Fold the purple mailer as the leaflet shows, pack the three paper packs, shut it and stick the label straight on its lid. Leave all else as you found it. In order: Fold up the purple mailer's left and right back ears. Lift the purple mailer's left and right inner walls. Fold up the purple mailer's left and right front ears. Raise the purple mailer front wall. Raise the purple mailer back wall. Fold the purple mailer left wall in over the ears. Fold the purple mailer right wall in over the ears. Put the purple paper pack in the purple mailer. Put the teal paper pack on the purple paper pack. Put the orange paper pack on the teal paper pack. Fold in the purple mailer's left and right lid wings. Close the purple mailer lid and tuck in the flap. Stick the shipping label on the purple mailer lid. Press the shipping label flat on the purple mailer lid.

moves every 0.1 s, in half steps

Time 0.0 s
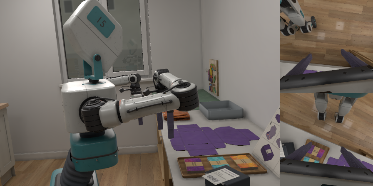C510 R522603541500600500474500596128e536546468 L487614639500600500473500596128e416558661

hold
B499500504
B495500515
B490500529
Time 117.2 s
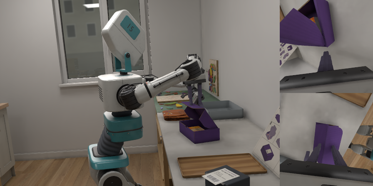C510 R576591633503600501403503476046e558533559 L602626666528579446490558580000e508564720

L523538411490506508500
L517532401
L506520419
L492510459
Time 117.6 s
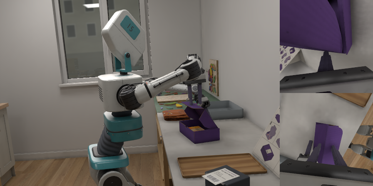C510 R576591633503600501403503476046e558532560 L604632648525578443490560579000e516569709

L486502490
L486500498
L492500500e496494507
Le500494502
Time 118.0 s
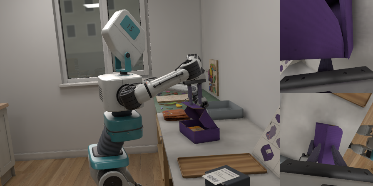C510 R576591633503600501403503476046e558532559 L601632647525578443490560579000e515568711

L500500500
hold
hold
R504518501501500494500
R504530501502500492500
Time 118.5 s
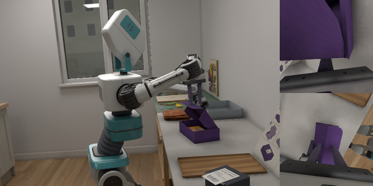C510 R576592633505600501403505476046e558532559 L601632647525578443490560579000e515568711

R504538501502500490500
R506542501502500490500
R506544501503500488500
R504542501503500488500
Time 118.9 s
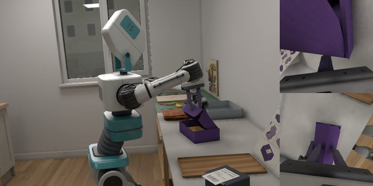C510 R576600633511599503404512476047e559535557 L601632647525578443490560579000e515568711

R498540500503500488500
R494540499504500484500
R493538496506502477500
R491534496507502471500e497490489
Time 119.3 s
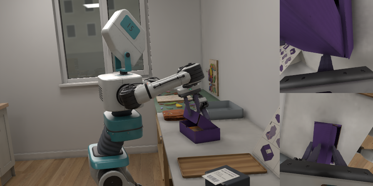C510 R574607633523597505406523477047e560536554 L601632647525578443490560579000e515568711

R490530498507500471500
R492530498507500471500
R495528497507500473500
R497526497506500477500
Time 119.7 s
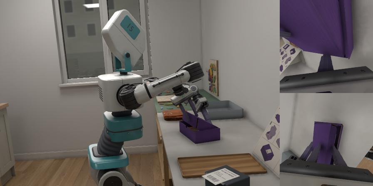C510 R571613632542590511413544479047e559535554 L601632647525578443490560579000e515568711

R499524498505500479497
R496524499505500481514
R488522497498500500500
R483516496493500521519
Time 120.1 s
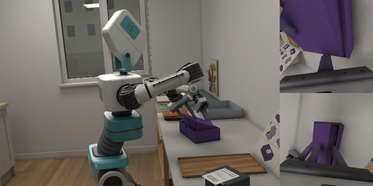C510 R569618631552585513418553480048e559536556 L601632647525578443490560579000e515568711

R481514493492500531500
R484512496492500531500e503508488
R486518497491500535500e503512495
R490518498491500537500
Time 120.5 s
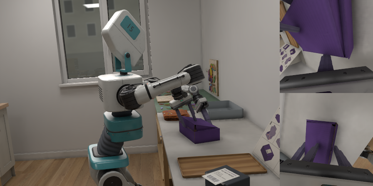C510 R566620630530595507408531477066e560538554 L601632647525578443490560579000e515568712

R492518498493500535500
R494520499492500531500
R496518499495500521500
R498518500498500510500
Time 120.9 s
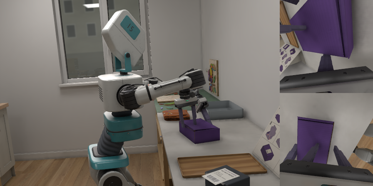C510 R565624630509600502403509476066e561544555 L601632647525578443490560579000e515568712

R500518500
R500516500
R500510500
hold
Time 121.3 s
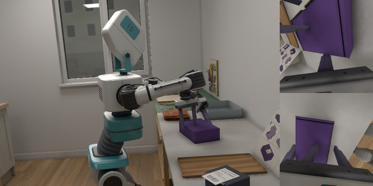C510 R565625630508600502403509477066e562545555 L601632647525578443490560579000e515568712

R500510500
hold
R500504500 L502500500
R500472500 L512494503
R505436497500498502500 L520480509
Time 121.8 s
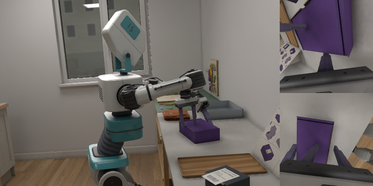C510 R565621630508600502403508476066e561544555 L603631648525578443490560579000e515568711

R527426476505486495500 L512448528504494499500
R549442453511474488497e494474418 L496422547509490498500e480442532
R558450443514468485500 L478414554511488497500
R560452443514468485500 L461420554511488499500
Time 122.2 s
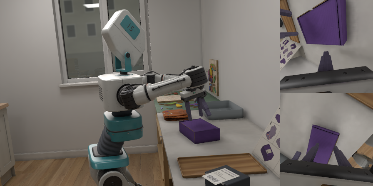C510 R575608620515598513411519459066e560539539 L601615657531581451485555582000e511558717

R562460442512468485500 L441436555511488499500
R563470438512468485500 L427448554509488498500
R562486433512468486500 L427456558509488498500e420460554
R563496429514468485473 L441464570511488499500
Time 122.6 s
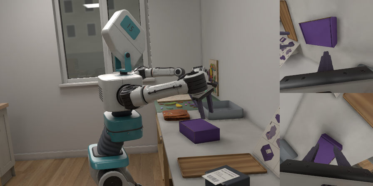C510 R589603606521594527426533442053e555542518 L586603670538584460478550584000e495549729

R564504427514468485500e460530414 L478478585511488499500
R564504427512468485488 L512494592511488499500
R566506428512468485500 L517502562
R564506427514468485500 L507502522
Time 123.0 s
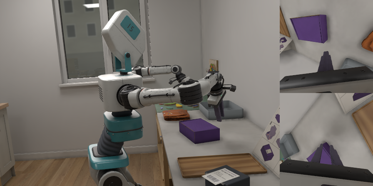C510 R603604590522588542446547430030e546550502 L586602686541585467473546585000e488547733

R562504427514468485500 L501500502502500500500
R561504429512468485500
R563506429512468485500
R560504435512470485500
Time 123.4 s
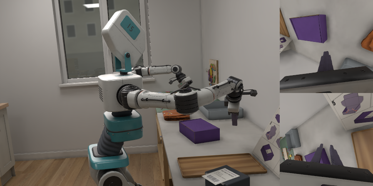C510 R616605574520580556469559426030e541556495 L587601686541586468473545585000e489547733

R536502457509480490500e500506500
R512500486
hold
L500500500
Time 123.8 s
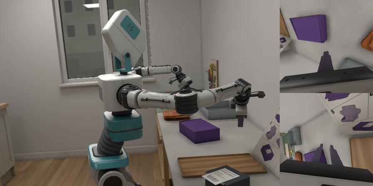C510 R619605571519578559475562426030e541557495 L587601686541586468473545585000e489547733

hold
hold
B500500498
B500500490
B500500478
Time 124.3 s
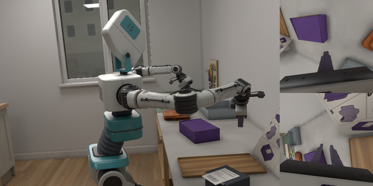C510 R619605570519578559475562426030e540557494 L587601685540586468473545585000e490547733

L500500498 B500500467
R499502496 B500500457
L500500498 B500500448
L500500498 B500500440
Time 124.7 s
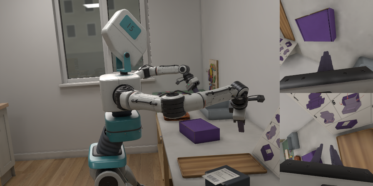C510 R614605552526578556467562429030e525557484 L595601670537586463483545588000e506547727

L500500498 B500500433
R500500500 L500500498 B500500428
B500500424
R499500498 B500500423
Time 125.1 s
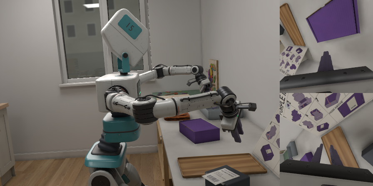C510 R600605520537578550453562437030e497557472 L606601639528586457501545589000e532547713

B500500423
B500500424
B500500427
B500500432
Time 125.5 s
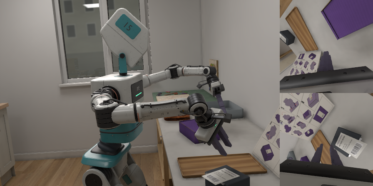C510 R573605485549578539438562452030e465557467 L610601599516586451525545586000e556547693

R501500502 B500500439
B500500447
B500500456
R502500500 L501500502 B500500465
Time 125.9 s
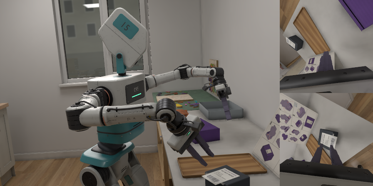C510 R552605468555578530431562463030e442557467 L607601574507586449539545581000e569547675

B500500476
R501500502 B500500487
R503500503 L501500504
hold
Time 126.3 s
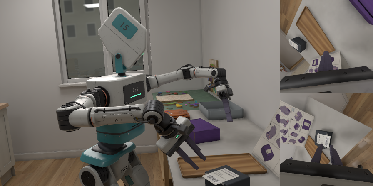C510 R545605464556578527429562466030e436557468 L606601567505586449543545579000e572547670

L500500500
hold
hold
hold
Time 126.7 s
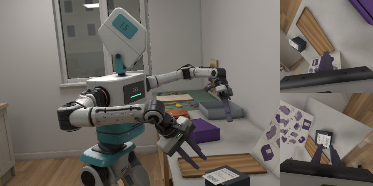C510 R546605464556578527429562466030e437557468 L606601567505586449542545579000e572547671

R500512502505500487500
R500526502513500474500
R498530500516500469500
R498528500514500469500
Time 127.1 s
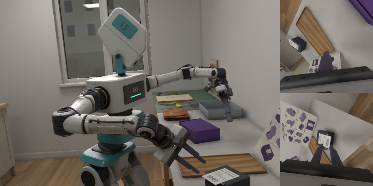C510 R546609464567567533440574471030e430562468 L606601567505586449543545579000e572547671

R498528500514500469500
R496526499514500470500
R497522497512500476500
R498514500508500484500
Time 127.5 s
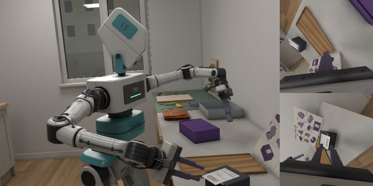C510 R545614464578549538455587479030e425569470 L606601567505586449542545579000e572547671

R503510505505498487500e496538507
R503510505505500487500e493560513
R501516502507500487500e495574519
R511518505508500484500e505592528
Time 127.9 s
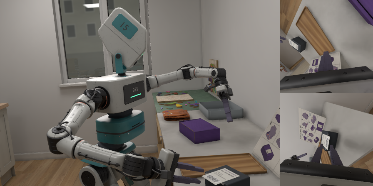C510 R546617465583538541466593483030e424580472 L606601567505586449542545579000e572547671

R521522507509500482500e519606538
R523524508509502482494e529610549
R525518508508502485500e534588546
R528512511505502489500e534558536
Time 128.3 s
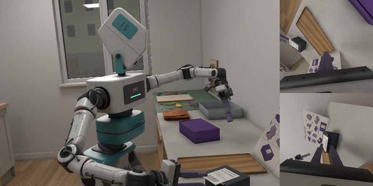C510 R550622467587524542478597490030e430602481 L606601567505586449542545579000e572547671

R530506514e530532520
R526504513500500498500e522514510
R517500506e512504501
hold
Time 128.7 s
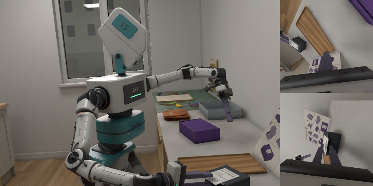C510 R555624469588521542481598491024e435607484 L606601567505586449542545579000e572547670

hold
R500498500500500500476
hold
hold
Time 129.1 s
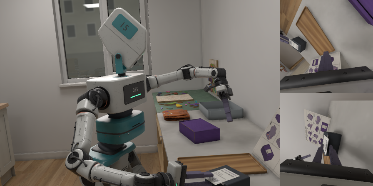C510 R556623469588521542481598491024e435606484 L606601567505586449542545579000e572547670

hold
hold
hold
hold
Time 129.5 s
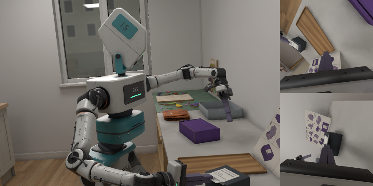C510 R556622469588520542482598491000e435606484 L606601567505586449543545579000e572547670

hold
R498502500
R495496497
R489486495
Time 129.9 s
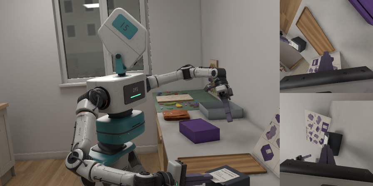C510 R556622469588520542482598491000e435606484 L606601567505586449542545579000e572547671

R482474491
R480468491
R478464488
R478450490
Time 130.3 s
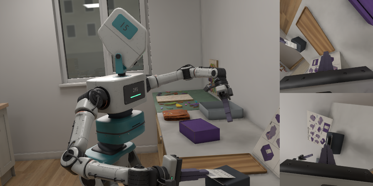C510 R552617467588521542481598491000e430603482 L606601567505586449542545579000e572547670

R478438490e477470484
R484432492e482466483
R487436493e487472486
R492462498e492484492
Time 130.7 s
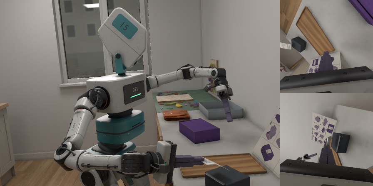C510 R547602465588521542481598491000e426597479 L606601567505586449543545579000e572547670

R498486500
hold
hold
hold
